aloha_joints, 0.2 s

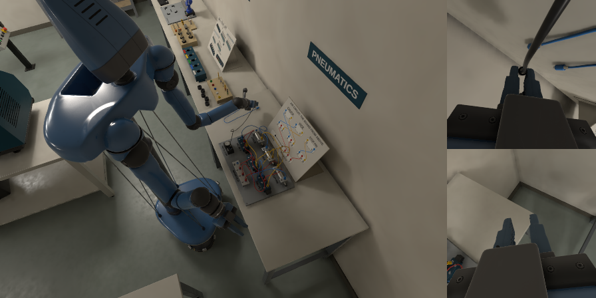R joints 20 5 140 0 -95 0, 504 -372 1137, 72 -26 -65, -34 -94 0, 26. L joints 39 4 89 -17 -43 -137, 475 595 876, 45 63 -63, -89 36 -28, 12. Torso joints 736. Base. Camera 576 -658 2134, -17 55 -82, 98 16 -10
[0.683, 0.064, 1.546, -0.298, -0.759, -2.390, 0.12, 0.356, 0.090, 2.441, 0.004, -1.662, -0.001, 0.28, 0.736, 0.000, 0.000, 0.000]

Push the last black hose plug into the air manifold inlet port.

[0.628, -0.026, 1.729, -0.249, -0.886, -2.173, 0.00, 0.355, 0.090, 2.441, 0.004, -1.663, -0.001, 0.28, 0.736, 0.000, 0.000, 0.000]
